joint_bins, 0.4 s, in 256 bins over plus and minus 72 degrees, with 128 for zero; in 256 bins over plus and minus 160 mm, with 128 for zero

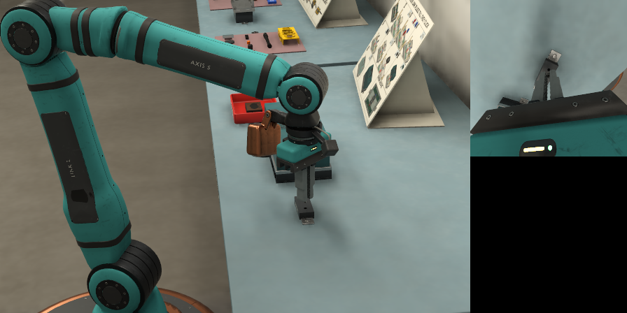R joints 41 -16 121 0 75 -149, 384 -276 50, 0 0 -100, -95 -31 0, 7. Base. Camera -269 -1447 782, 36 83 -43, 91 -42 -5

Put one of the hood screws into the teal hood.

114 126 122 128 136 116 0 128 128 128
